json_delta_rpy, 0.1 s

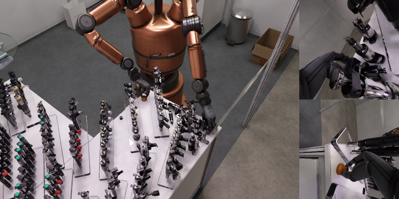R 445 -145 795, 41 -12 -90, 27 96 -1, 5, tips 13 27 104, 13 51 106, 6 37 58, -8 35 52. L 700 167 800, 17 5 -98, -95 -27 -18, 59, tips 12 -2 105, 20 -78 106, 5 -69 104, -8 -34 51. Camera 1441 -177 1884, -66 4 -75, 10 99 -3

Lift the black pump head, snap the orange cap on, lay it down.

{"right": {"position": {"x": 0.0, "y": 0.0, "z": 0.5}, "grip": 0.00}, "left": {"position": {"x": 0.0, "y": 0.1, "z": 1.1}, "grip": 0.55, "ring": {"ring_x": 0.0, "ring_y": 0.0, "ring_z": -0.9}}}
